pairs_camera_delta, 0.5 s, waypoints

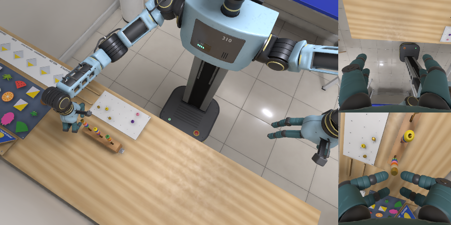R -396 36 938, -6 37 93, -12 92 -38, 20, tips 19 -18 108, 19 18 109, -19 18 109, -19 -17 109. L 352 79 596, -6 37 93, -88 -45 12, 112, tips 19 66 131, 19 -66 131, -19 -66 131, -19 66 131. Base. Camera 1078, 6 -37 -93

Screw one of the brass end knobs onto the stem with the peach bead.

R: position x=+10 y=+19 z=-7 rotation rx=+3.9 ry=-26.2 rz=-65.7 grip=+1 thumb thumb_x=+0 thumb_y=+0 thumb_z=+0 index index_x=+0 index_y=+0 index_z=+0 middle middle_x=+0 middle_y=+0 middle_z=-1 ring ring_x=+0 ring_y=+0 ring_z=+0 | L: position x=+0 y=+0 z=-1 rotation rx=+0.0 ry=+0.0 rz=+0.0 | base forward=+0 left=+0 turn_left=+0.0
